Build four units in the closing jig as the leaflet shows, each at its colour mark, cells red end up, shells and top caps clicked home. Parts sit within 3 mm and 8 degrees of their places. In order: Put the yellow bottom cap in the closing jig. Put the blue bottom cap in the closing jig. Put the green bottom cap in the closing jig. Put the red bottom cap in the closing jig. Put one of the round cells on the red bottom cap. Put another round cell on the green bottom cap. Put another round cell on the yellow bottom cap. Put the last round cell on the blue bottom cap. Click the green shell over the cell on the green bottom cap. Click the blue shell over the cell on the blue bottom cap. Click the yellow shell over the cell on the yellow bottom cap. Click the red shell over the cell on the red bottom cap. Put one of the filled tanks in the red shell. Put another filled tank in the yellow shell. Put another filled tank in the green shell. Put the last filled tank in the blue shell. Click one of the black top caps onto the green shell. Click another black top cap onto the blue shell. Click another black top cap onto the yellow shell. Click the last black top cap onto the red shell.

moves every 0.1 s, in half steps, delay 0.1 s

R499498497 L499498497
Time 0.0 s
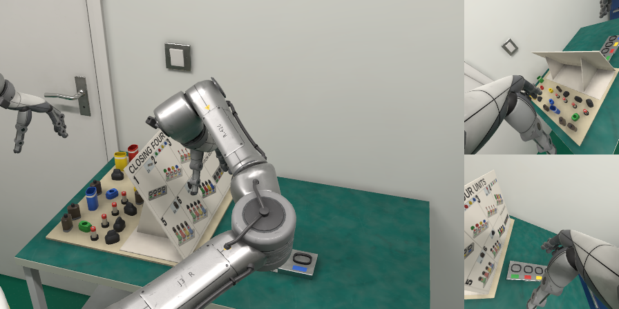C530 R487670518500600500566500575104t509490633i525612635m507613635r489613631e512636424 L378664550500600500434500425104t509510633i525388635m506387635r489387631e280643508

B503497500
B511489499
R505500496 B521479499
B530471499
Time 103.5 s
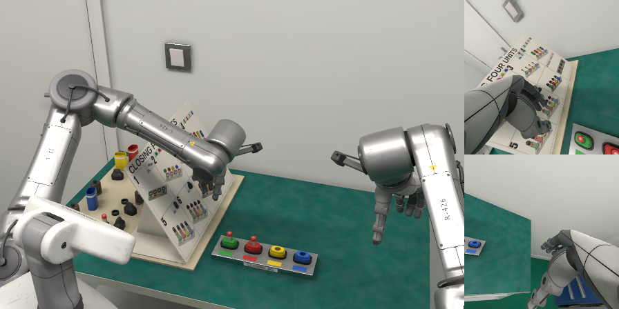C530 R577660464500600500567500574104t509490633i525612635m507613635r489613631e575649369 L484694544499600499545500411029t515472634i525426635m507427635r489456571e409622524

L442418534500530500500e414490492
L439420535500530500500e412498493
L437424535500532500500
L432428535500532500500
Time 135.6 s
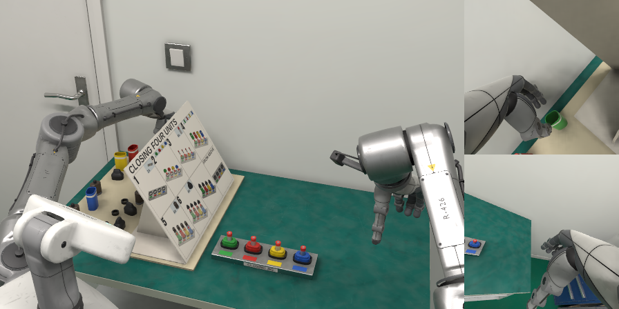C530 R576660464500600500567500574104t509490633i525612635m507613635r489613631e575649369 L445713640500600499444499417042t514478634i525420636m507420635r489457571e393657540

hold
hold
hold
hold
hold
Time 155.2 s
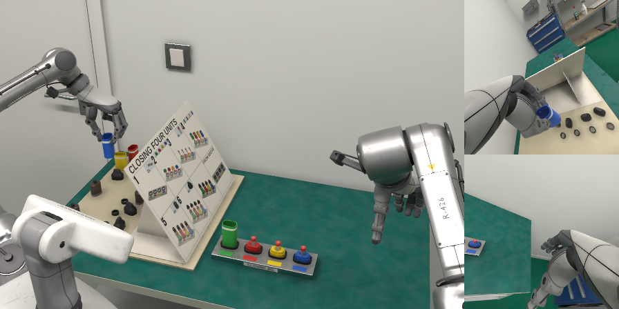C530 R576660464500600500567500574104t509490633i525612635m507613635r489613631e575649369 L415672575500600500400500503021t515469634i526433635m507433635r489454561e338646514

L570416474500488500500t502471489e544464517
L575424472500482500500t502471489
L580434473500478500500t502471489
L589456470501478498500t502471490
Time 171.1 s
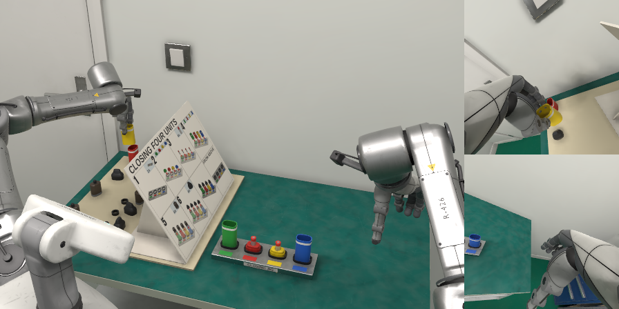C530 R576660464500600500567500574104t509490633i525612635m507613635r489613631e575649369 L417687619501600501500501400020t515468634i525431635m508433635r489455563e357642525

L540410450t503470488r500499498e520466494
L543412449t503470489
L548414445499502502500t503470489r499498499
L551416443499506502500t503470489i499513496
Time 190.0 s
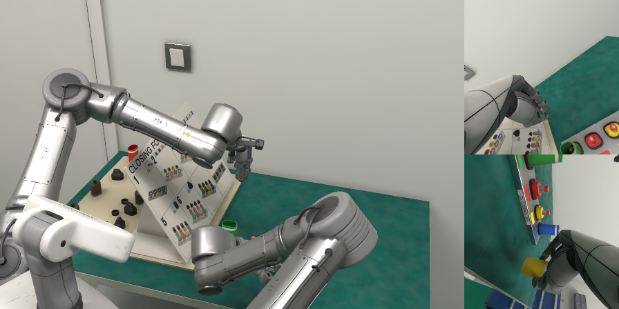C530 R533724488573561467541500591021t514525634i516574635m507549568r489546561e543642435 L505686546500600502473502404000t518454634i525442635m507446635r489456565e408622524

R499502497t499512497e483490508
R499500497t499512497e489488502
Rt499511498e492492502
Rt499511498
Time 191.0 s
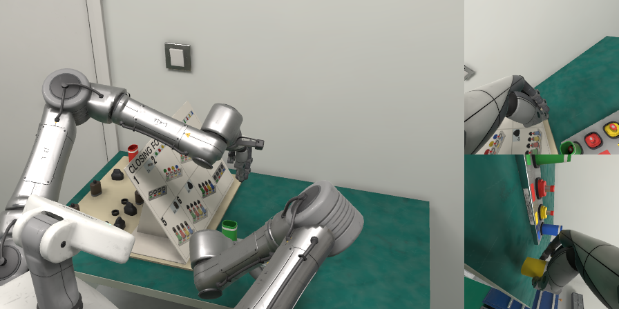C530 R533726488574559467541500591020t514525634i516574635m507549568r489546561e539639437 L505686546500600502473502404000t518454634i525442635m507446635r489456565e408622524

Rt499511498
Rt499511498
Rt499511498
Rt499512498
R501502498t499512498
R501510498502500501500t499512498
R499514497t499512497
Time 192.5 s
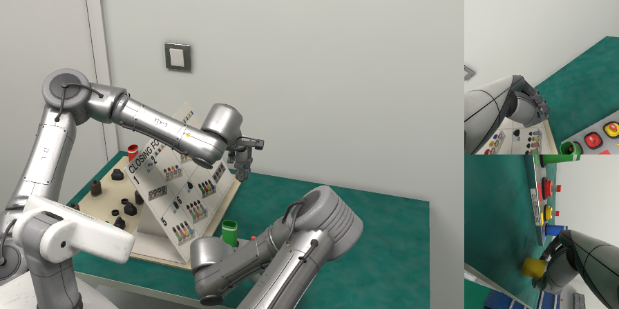C530 R533730489574559467541499591021t514525634i516574635m507549568r489546561e539643439 L505686546500600502473502404000t518454634i525442635m507446635r489456565e408622524

Rt499506499i501494499
Rt500500499i500499500
R501500496t500499500i500501500
hold
Rt500499500i500501500
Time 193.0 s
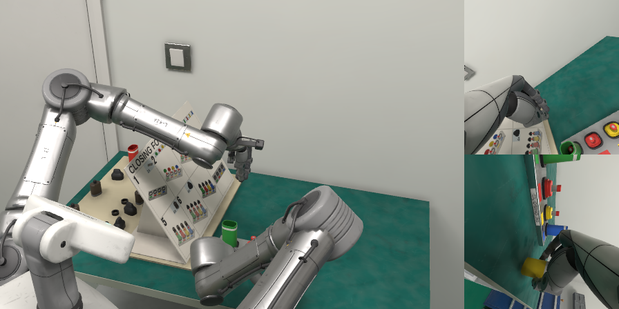C530 R533730488573559467541499591023t514523634i516576636m507549568r489546561e539643438 L505686546500600502473502404000t518454634i525442635m507446635r489456565e408622524

Rt500499500i500501500
Rt499496500i500505500m500500501
Rt499493500i500509500m500499506r500498505
R496486499t499492500i500509500m500498508r500499506
R489466502t499495500m500498508r500499506
R484452506m500500506r500499506
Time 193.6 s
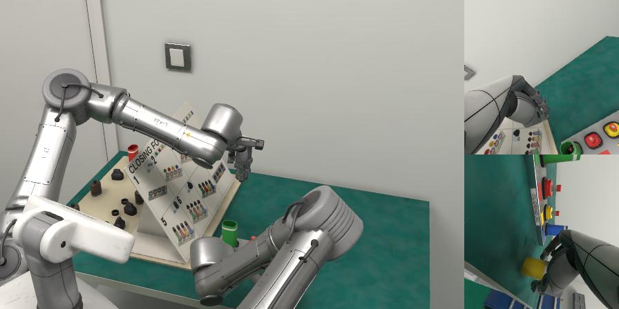C530 R533730489573559467541499591033t513516634i516585636m507547573r489545565e539642438 L505686546500600502473502404000t518454634i525442635m507446635r489456565e408622524

R482448505
R482450505m500501502r500499503
R482450505m500500501e485470493
R485454505m500500501e485472493
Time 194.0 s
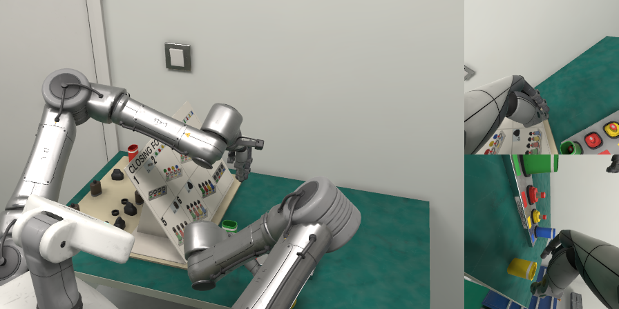C530 R529719490573560468541499591037t513514634i516587636m507547579r489544571e537636437 L505686546500600502473502404000t518454634i525442635m507446635r489456565e408622524

R486464503e489480495
R490472501
R494478501
R497486501
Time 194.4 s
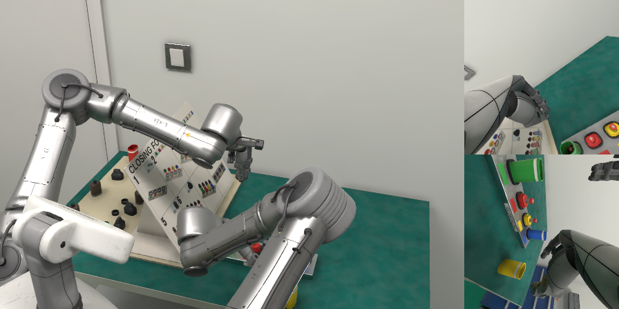C530 R526711491573560468541499591037t513514634i516587636m507547580r489543571e534630435 L505686546500600502473502404000t518454634i525442635m507446635r489456565e408622524

R498492499
hold
hold
hold
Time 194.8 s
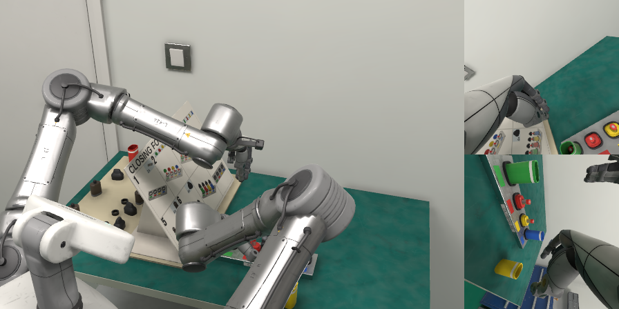C530 R526709492573559467541499591037t513514634i516587636m507547580r489543571e534629435 L505686546500600502473502404000t518454634i525442635m507446635r489456565e408622524

Ri500502500m500500501
Rt499495501i502508501m499501512
Rt498486501i505516501m498515537
Rt497480500i508521500m499539550
Rt497482498i506514499m501561539
Ri504509498m502543518
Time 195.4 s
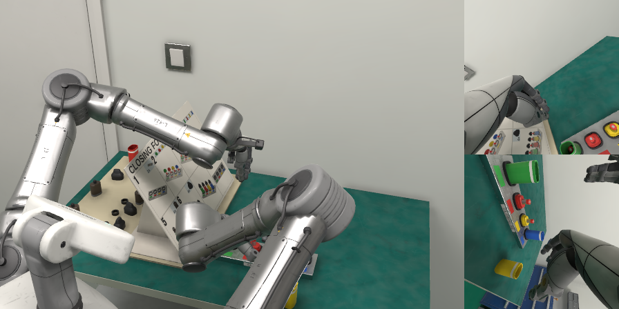C530 R526709492573559467541499591065t510501635i521603637m505561618r489543571e534629435 L505686546500600502473502404000t518454634i525442635m507446635r489456565e408622524

Rm501527502
Rm500511500
hold
Rm500503500
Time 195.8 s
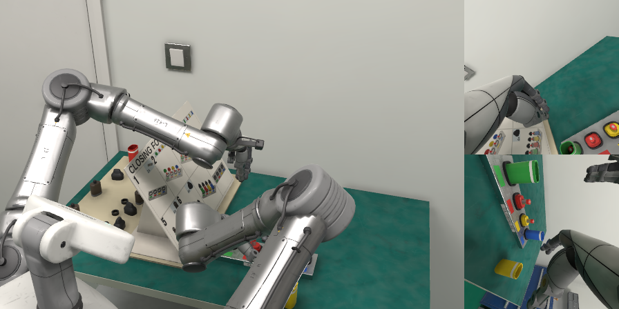C530 R526709492573559467541499591102t509490633i525608636m506610635r489543571e534629435 L505686546500600502473502404000t518454634i525442635m507446635r489456565e408622524

R501490496501494506500t501506501i501501500m500495500 L489492498500502500500
R501472496504482512500t501509501i501498499m500491499 L471480498500506500500
R501460496506472516500t502512501i501494499m500489500 L451468499500510500500
R503460495505468518500t502511500i500492499m500489500 L432458501500516500500
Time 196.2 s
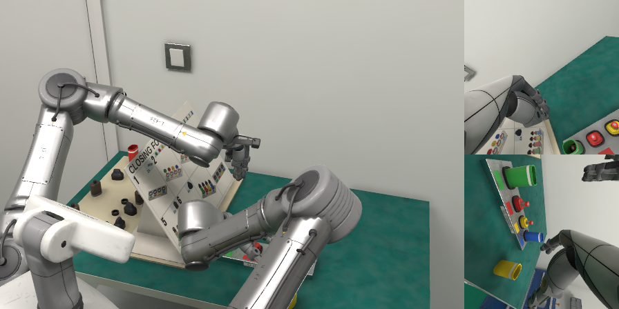C530 R526707492573563473536499593095t510496634i525607636m506607635r489543571e537628431 L502685546500600502472502404000t518454634i525442635m507446635r489456565e404622524

R505464496504470519500t502510500i500492499m500489500 L422452506500520500500
R509470497504470519500t502510500i500491500m500489500e557496427 L419448511499524502500
R515472495504468519500t502510500i500490500m500490500 L416448515497526501500
R522476493501468520500t502510500i500489500m500490500 L416448515497526501500
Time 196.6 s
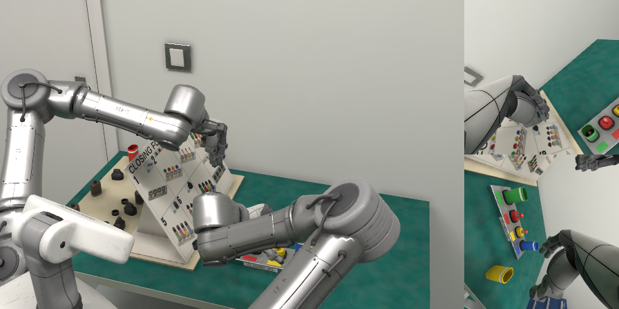C530 R526700493568573492513499599069t512509634i526596635m506593635r489543571e548625415 L486675548501600502458502409000t518454634i525442635m507446635r489456565e384623524

R525482490500468519500t502509500i500489500m500490500 L417448513499524502500e417516482
R526486489499468521500t500502500i500495500m500495500 L416448515499524502500e423516479
R526492489499470521500t500502500i500495500m500496500 L420450513499522502500
R528496490497470519500t500499500i500499500m500499500 L424452510499518502500
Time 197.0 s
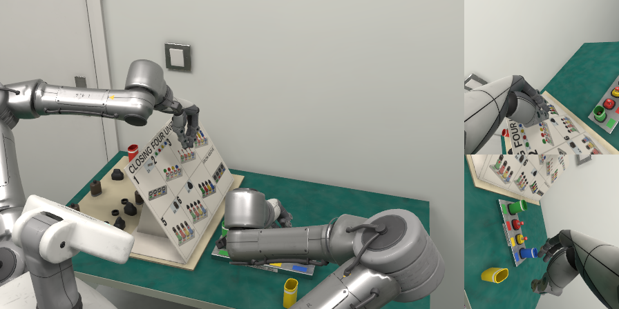C530 R531696492557582507488500599047t513520634i526583635m506582635r489543571e560628398 L467664552501600501441501419000t518454634i525442635m507446635r489456565e363627520

R528502490496468521500t500505499i500497500m500497499r500500499 L436460506499512502500
R526508489494468520500t500502500m500499500r500500501 L452468500499506502500
R525512488492468519500t500502500m500498500r500500501 L471478498
R519516489492470519500t500506500i500497500m500497500r500500499e506502468 L488490497
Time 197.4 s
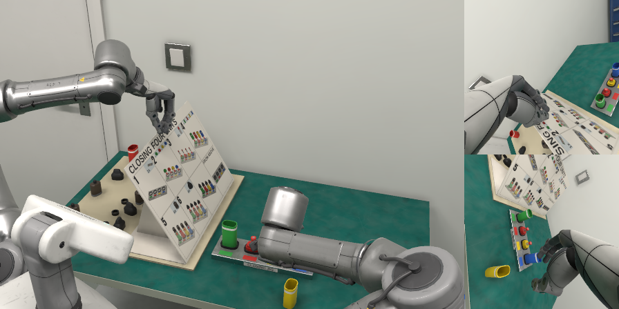C530 R535697490542589516465500594042t514522634i526581635m506579635r489543571e567632383 L453656554501600500433501426000t518454634i525442635m507446635r489456565e352631516

R514520490491470518500t500500501i500499500m500501500r501500500
R507520493491470518500t500499500
R506522494489470517500i500501500r500500501
R503522495489470514500
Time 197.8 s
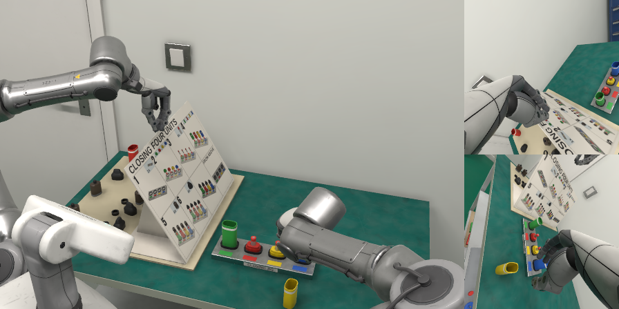C530 R538701489525595517444500583040t514523634i526579635m506579635r490543571e567632379 L452655554500600500433500426000t518454634i525442635m507446635r489456565e351632516

R498524496489470514500
R496524495487470513500
R495526497484468514500
R493528496482468512500 L499498497500502500500
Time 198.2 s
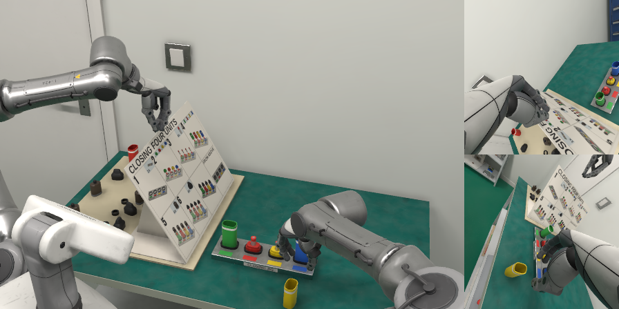C530 R538707488511598513427499568042t514522634i526579635m506580635r489543571e570639382 L452655554500600500433500426000t518454634i525442635m507446635r489456565e351632516

R492530497483470511500e506544549
R492530497485472509500e502538549 L499498497500500500500
R492524497488480507500e499530538
R495514497493490503500
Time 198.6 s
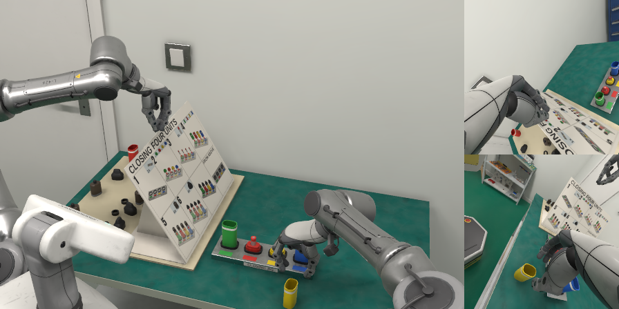C530 R536714488501600503413499550042t514522634i526579635m506580635r489543571e572649392 L452655554500600500433500426000t518454634i525442635m507446635r489456565e351632516

R499504497497496501500
hold
hold
L499498497
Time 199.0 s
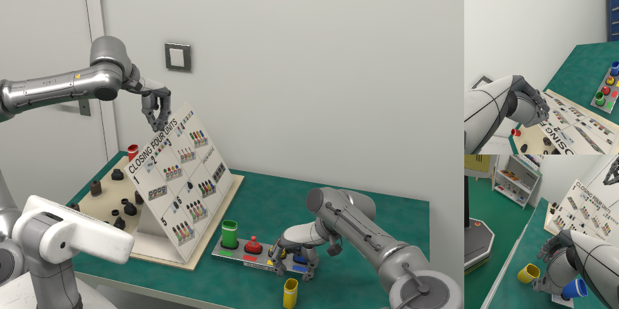C530 R535716487499600500411499545042t514522634i526579635m506580635r489543571e572651394 L452655554500600500433500426000t518454634i525442635m507446635r489456565e351632516

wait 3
L498498496
hold
L499498497
hold
hold
R497522498501498498500
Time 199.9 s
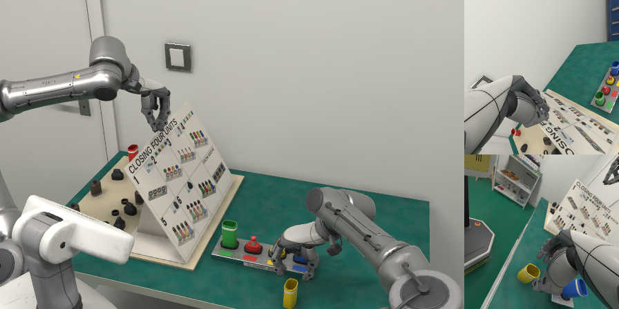C530 R535716488499600500411500545042t514522634i526579635m506580635r489543571e572651394 L451655554500600500433500426000t518454634i525442635m507446635r489456565e351632516

R497542498501496498500
R497544498
R497534498502498501500
R498516496
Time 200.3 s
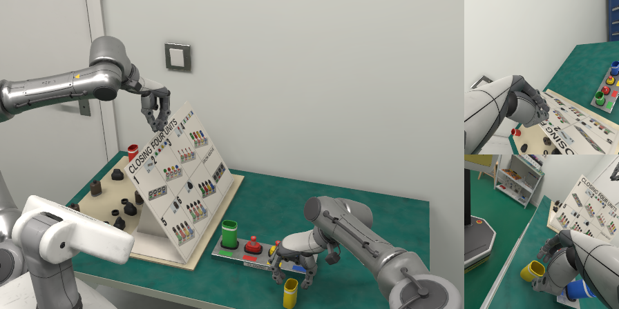C530 R535723488500600500410500544042t514522634i526579635m506580635r489543571e573655396 L451655554500600500433500426000t518454634i525442635m507446635r489456565e351632516

hold
R499498497
hold
Rt500502500i500498500m500498500
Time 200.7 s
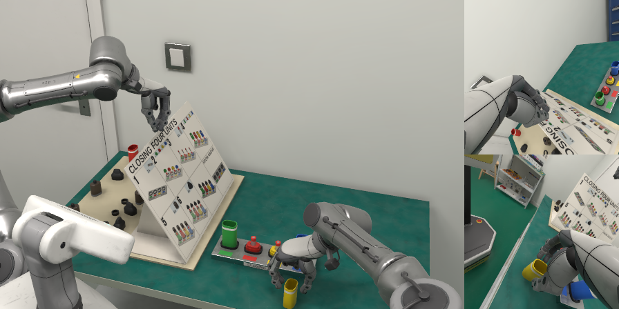C530 R534725488500600501410500543042t514522634i526579635m506580635r489543571e573656396 L451655554500600500433500426000t518454634i525442635m507446635r489456565e351632516

R501500498498500499500t501505500i500495500m500495500
R501500498
R501500498t501504500i500495500m500495500
Rt501504500i500495500m500495500
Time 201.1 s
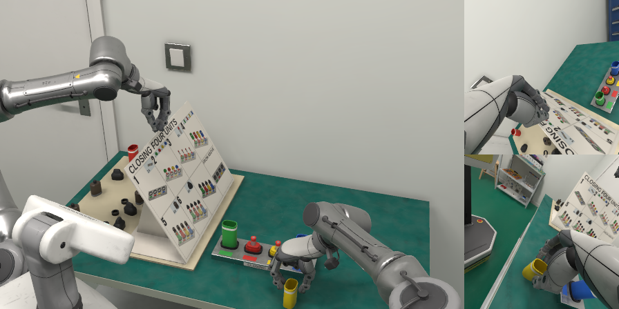C530 R534725488500600500410500543033t515526634i526575635m506575635r489543571e573656396 L451655554500600500433500426000t518454634i525442635m507446635r489456565e351632516

Ri500495500m500495500
Rt501503500i500495500m500495500
Rt501503500i500495500m500495500
Rt500499500i500499500m500495500
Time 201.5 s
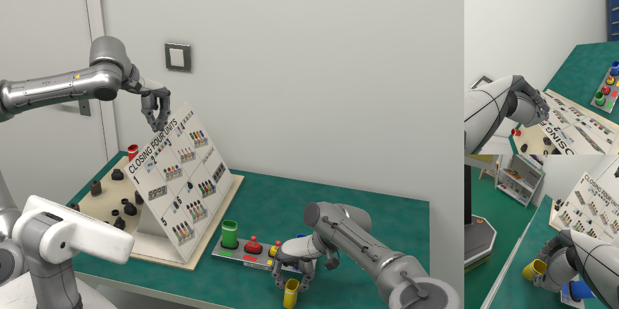C530 R535726488500600500410500543024t515529634i526570636m506570635r489543571e573656396 L451655554500600500433500426000t518454634i525442635m507446635r489456565e351632516

Rt500506499i499497499m500498499
Rt502519495i498492497m500494497r500500497
R499496497500502500500t502524493i498490497m500492496e498494503
R498478499500512500500t502522493i499490497m500491496r500500497e496478495
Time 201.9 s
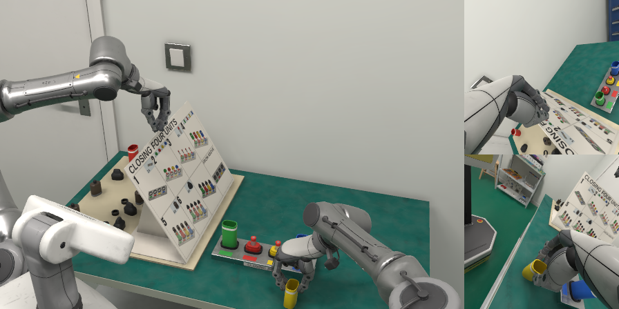C530 R535726488500600500410500543022t515531634i525568635m506568635r489543570e573656396 L451655554500600500433500426000t518454634i525442635m507446635r489456565e351632516

R498458499500524500500t502521494i499488497m500489496r500500497e495464482
R498448503503532499500t502521494r500500497
R497452508502534501500t502523493i498487496m499489495r500500497
R496458514502534501500t502526491i498486495m499487494r500501497
